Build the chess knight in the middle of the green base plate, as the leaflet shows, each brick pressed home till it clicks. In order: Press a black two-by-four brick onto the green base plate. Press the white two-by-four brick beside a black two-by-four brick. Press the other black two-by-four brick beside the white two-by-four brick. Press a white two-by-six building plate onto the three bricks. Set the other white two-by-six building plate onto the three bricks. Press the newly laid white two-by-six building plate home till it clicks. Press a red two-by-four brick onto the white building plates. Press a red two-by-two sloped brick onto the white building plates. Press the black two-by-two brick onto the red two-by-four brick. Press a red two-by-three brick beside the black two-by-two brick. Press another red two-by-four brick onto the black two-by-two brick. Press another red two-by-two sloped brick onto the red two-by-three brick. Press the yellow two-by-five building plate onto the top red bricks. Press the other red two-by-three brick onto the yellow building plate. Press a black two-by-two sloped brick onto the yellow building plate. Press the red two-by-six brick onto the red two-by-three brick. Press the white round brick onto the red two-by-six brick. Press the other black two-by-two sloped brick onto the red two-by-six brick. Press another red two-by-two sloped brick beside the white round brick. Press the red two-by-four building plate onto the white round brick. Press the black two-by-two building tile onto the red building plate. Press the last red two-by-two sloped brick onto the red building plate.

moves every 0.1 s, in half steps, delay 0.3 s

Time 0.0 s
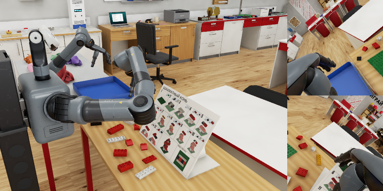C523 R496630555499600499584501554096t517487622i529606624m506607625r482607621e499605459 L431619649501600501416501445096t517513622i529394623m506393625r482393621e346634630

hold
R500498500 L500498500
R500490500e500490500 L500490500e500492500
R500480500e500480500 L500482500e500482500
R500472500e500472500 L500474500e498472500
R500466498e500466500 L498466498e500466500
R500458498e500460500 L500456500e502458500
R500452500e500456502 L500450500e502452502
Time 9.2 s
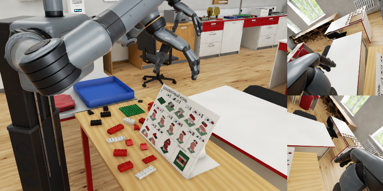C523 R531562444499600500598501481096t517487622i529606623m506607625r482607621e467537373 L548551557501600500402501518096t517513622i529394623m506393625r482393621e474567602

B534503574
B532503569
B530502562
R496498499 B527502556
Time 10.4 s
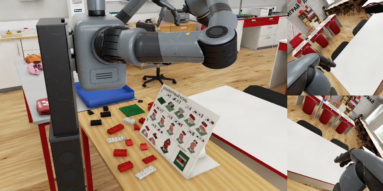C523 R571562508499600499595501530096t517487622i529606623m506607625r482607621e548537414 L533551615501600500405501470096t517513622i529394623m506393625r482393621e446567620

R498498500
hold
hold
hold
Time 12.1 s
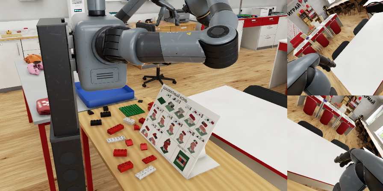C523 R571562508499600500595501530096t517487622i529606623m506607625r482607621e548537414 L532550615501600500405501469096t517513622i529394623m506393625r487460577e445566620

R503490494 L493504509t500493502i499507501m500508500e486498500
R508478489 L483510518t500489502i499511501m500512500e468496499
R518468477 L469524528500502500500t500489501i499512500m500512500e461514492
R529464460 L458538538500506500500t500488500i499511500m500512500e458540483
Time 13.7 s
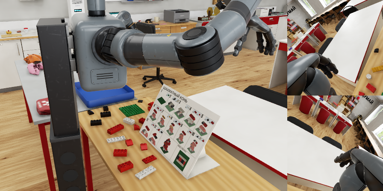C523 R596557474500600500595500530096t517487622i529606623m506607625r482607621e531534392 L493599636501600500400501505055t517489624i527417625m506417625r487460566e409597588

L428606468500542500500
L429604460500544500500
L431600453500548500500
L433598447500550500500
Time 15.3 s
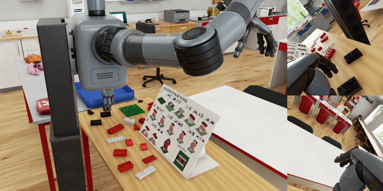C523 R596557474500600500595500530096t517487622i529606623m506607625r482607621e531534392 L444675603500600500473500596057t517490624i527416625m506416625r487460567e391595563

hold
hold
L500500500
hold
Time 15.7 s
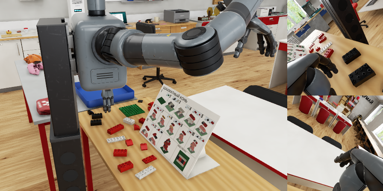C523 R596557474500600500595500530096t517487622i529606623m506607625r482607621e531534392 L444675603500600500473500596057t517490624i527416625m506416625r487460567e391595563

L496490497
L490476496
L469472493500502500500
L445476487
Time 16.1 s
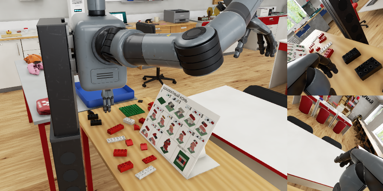C523 R596557474500600500595500530096t517487622i529606623m506607625r482607621e531534392 L444675603500600500473500596057t517490624i527416625m506416625r487460567e390594562

R498500500 L430490479
L430508471500502500500
L447522475
L475526482
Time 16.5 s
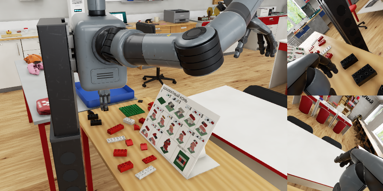C523 R596557474500600500595500530096t517487622i529606623m506607625r482607621e531534392 L435669600500600500474500597057t517490624i527416625m506416625r487460567e384589557

L491520491
hold
L500502500
hold
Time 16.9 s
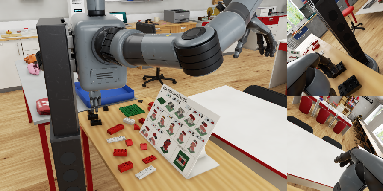C523 R595557474500600500595500530096t517487622i529606623m506607625r482607621e531534392 L426674595500600500475500597057t517490624i527416625m506416625r487460567e382587553

Lt500499500i500502500m500502500
L496506499t500496500i500505500m500505500
L490516498500502500500m500505500
L488528496t500496500i500505500m500505500
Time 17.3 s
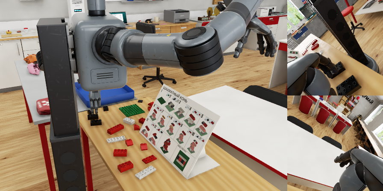C523 R596557474500600500595500530096t517487622i529606623m506607625r482607621e531534392 L426674595500600500475500597057t517490624i527416625m506416625r487460567e382587553

L490538496t500496500i500505500m500505500
L494534497i500505500m500505500
L496524499t500496500i500505500m500505500
L498512500t500496500i500505500m500505500
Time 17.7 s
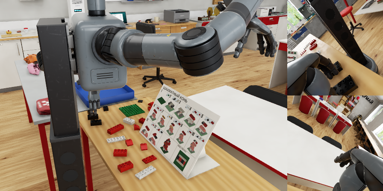C523 R596557474500600500595500530096t517487622i529606623m506607625r482607621e531534392 L424679595500600500476500597047t517486624i526422625m506422625r487460567e384588554

L500504500t500495500i500505500m500505500
Lt500495500i500505500m500505500
Lt500495500i500505500m500505500
Lt500494500i499505500m500505500
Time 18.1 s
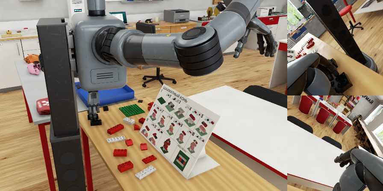C523 R596557474500600500595500530096t517487622i529606623m506607625r482607621e531534392 L423683595500600500476500597036t517481624i526429625m506429625r487460567e384589554

Lt500496499i500502499m500501499
Lt501484496i499507498m500506497r500500498
Lt502473491i499512496m500511495r500500497
L500490500t503468489i499515495m500515494e499502494
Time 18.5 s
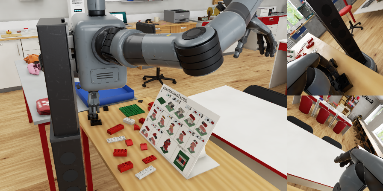C523 R596557474500600500595500530096t517487622i529606623m506607625r482607621e531534392 L423683595500600500476500597029t517478624i525433625m506433625r487460567e384589554

L500476500t503470489i499516495r500500497
L509466506500498500500i499517495m500516494r500500497
L522462512500496500500r500500497
L543460521500490500500t504470490r500500497
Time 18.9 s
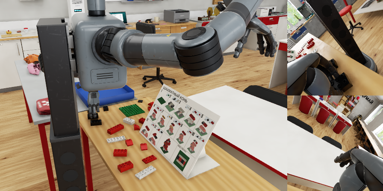C523 R596557474500600500595500530096t517487622i529606623m506607625r482607621e531535392 L423681595500600500476500597026t517475623i525433624m506433624r487460564e384589553

L564458530500486500500
L587460536500484500500r500499497
L606466537500482500500
L618474535498482500500e552544545
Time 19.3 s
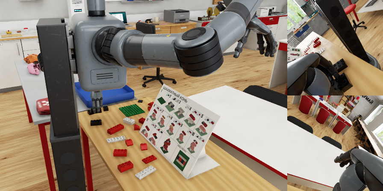C523 R595557474500600500595500530096t517487622i529606623m506607625r482607621e531535392 L432672599500600500469500595026t517475623i525434625m506434624r487460560e385590556

L623486532498484500500t504469489r500499499e562546546
L623500528500488500500e567544547
L622512525502490500500
L608524521500492500500
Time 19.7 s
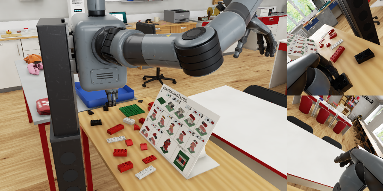C523 R596557474500600500595500530096t517487622i529606623m506607625r482607621e531534392 L457667606500600499457500591025t517475623i525434625m506434624r487458557e395598565

L586532518500494498500
L563536512
L537536508
L517530505
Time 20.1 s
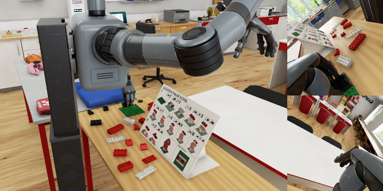C523 R596557474500600500595500530096t517487622i529606623m506607625r482607621e531534392 L480671611500600499452500588025t517475623i525434625m506434624r487458557e410606575

L504522501
L500512500
L500504500
hold
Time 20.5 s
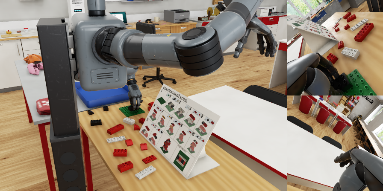C523 R596557474500600500595500530096t517487622i529606623m506607625r482607621e531534392 L485678613500600500452500587025t517475623i525434625m506434624r487458557e416608577

hold
L499502504500500502500
L499506506498500502500
L499508504
L500508502
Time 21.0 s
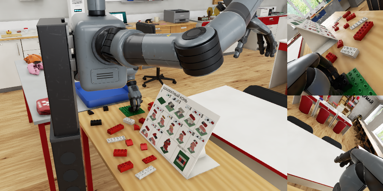C523 R596557474500600500595500530096t517487622i529606623m506607625r482607621e531534392 L485678613500600500451500587025t517475623i525434625m506434624r487458557e416608577

L500510500
L500510500
L498514500
L498518502
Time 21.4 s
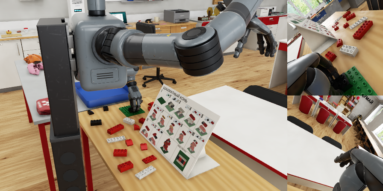C523 R596557474500600500595500530096t517487622i529606623m506607625r482607621e531534392 L485680614500600499451501587025t517475623i525434625m506434624r487458557e417608577

L498524502
L497528504
L497526504
L497526504
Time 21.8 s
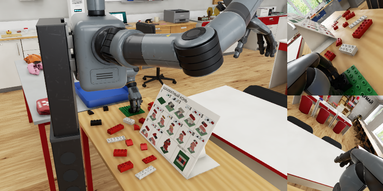C523 R595557473500600500595500530096t517487622i529606623m506607625r482607621e531534392 L485682614500600499452501588025t517475623i525434625m506434624r487458557e418608578

hold
L497526504
hold
hold
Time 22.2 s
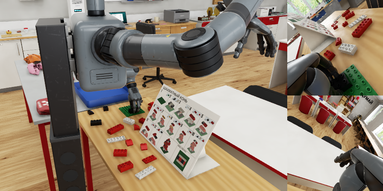C523 R595557473500600500595500530096t517487622i529606623m506607625r482607621e531534392 L485682614500600499452501588025t517475623i525434624m506434624r487458557e418608578

L498514502498500502500t501484496i499508498m500508498
L498502500t499500500i500501500m500501500
L500502500t500501500i500499500m500499500
L500500500t500501500i500498500m500498500
L498488500t500501500i500498500m500498500
L498472500t500502500i500498500m500498500
L500454500t500507500i501492500m500492500r500501503
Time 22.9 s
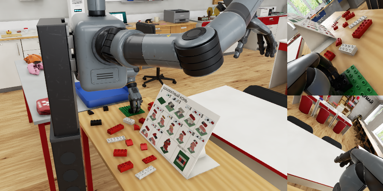C523 R596557475500600500595500530096t517487622i529606623m506607625r482607621e531534392 L485682614499600498452501588029t517478623i525432625m506432624r487458557e418608578

L500442500t500511500i501487500m500487500r500502506e486494496
L500442502t500515500i502483500m500483500r500502506
L500452500t500516500i502483500m500482500r500501506
L500474500t500516500i502484500m500483500
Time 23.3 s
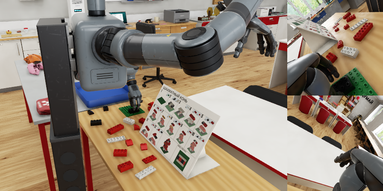C523 R596557474500600500595500530096t517487622i529606623m506607625r482607621e531534392 L485675613500600499452501588040t517482623i526426625m506426624r487459559e415607577

L500492500
Lr500500501
hold
hold
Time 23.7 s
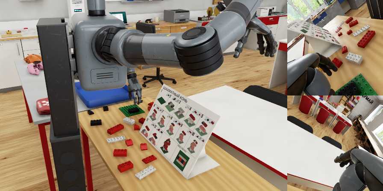C523 R596557474500600500595500530096t517487622i529606623m506607625r482607621e531534392 L485666613500600499452501588081t516502624i528405625m506404625r487460566e413606578

L502500500502498500500
L502504498506494501500e485492504
L503510494510488504500e470480509
L502514488514482504500e457468514
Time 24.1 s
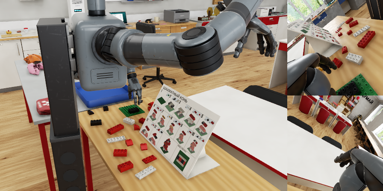C523 R596557474500600500595500530096t517487622i529606623m506607625r482607621e531534392 L485666614499600499451501587087t516505624i528402625m506402624r487460566e414606578

L501518478514478502500e449458514
L500520464510476500500e445450516
L496522447507474497500e443442517
L491522432501474494500e445436518
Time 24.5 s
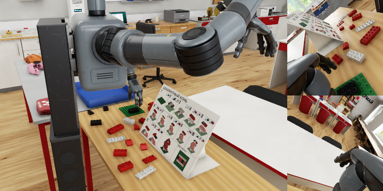C523 R596557474500600500595500530096t517487622i529606623m506607625r482607621e531534392 L486669611496600507441492580087t516505624i528402625m506402624r487460566e405600580

L484518421495476493500e451436515
L481512418491478494500e461440514
L480508424489480494500e470448511
L481504440489486494500e478460509
